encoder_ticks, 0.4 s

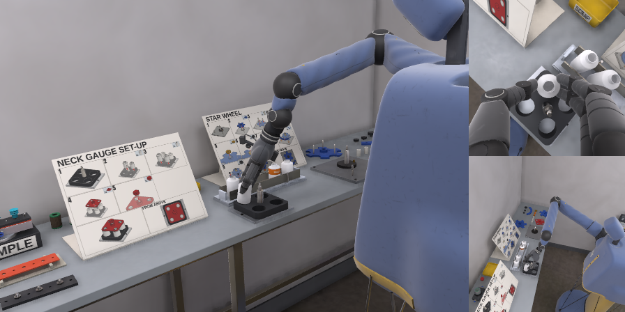R joints 105 20 -101 120 -64 -15 -128, 689 126 93, 36 30 -89, 71 -70 5, 31, tips 0 -27 176, 15 27 178, -15 28 178. Torso joints 616. Base. Camera -526 883 629, 82 -49 -29, -52 -85 -6
3243,2277,894,3410,1323,1878,597,31,0,-27,176,15,27,178,-15,28,178,616,0,0,2048

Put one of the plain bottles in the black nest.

3237,2282,890,3418,1325,1868,597,17,0,-13,171,15,15,175,-15,16,174,616,0,0,2048
